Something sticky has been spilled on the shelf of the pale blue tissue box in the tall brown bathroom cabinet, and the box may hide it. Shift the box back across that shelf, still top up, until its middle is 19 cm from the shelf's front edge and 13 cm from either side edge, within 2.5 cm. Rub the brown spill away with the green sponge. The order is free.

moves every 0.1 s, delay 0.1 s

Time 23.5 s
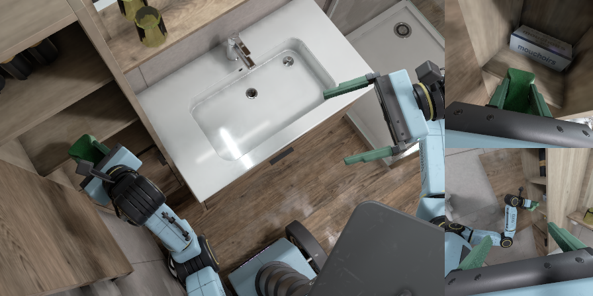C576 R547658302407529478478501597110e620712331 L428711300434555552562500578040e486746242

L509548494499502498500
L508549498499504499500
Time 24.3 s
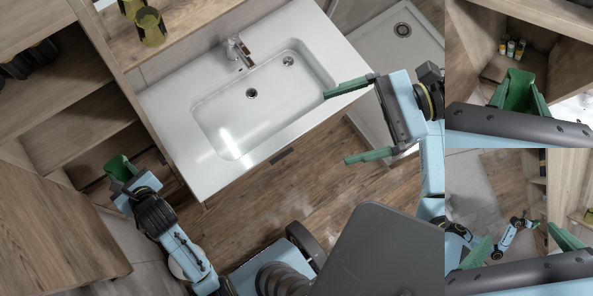C576 R547658302407529478478501598110e620712331 L433754301445557561575501567040e498766218

L495541519500506499500
L487532526500504499500
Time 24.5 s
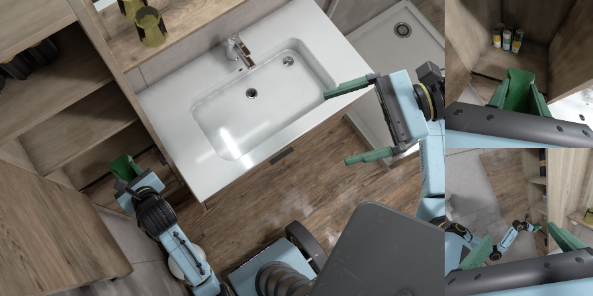C576 R547658302407529479478501598110e620712331 L433764305448558563578500563040e497767216

L481523532500503500500
L478515535
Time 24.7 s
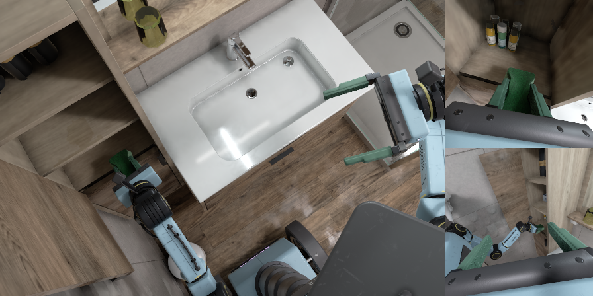C576 R547658302407529479478501598110e620712331 L428769312450558564579500561040e493765219

L477510534501501500500
L481509527501501500500
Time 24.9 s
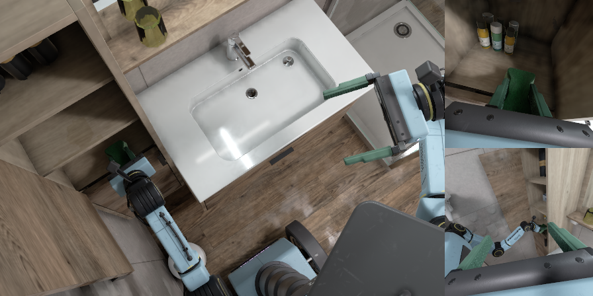C576 R547658302407529479478501598110e620712331 L423772320450558565580500561040e489762224

L486509519
L490509514
